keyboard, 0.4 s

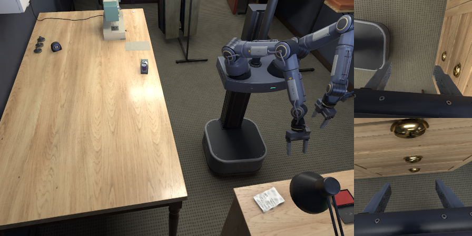R 677 1123 887, 9 86 -50, -98 0 -19, 80. L 823 1051 1052, 0 100 0, 18 0 -98, 76. Base. Camera 1980, 3 71 70, 100 -4 0

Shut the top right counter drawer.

esc
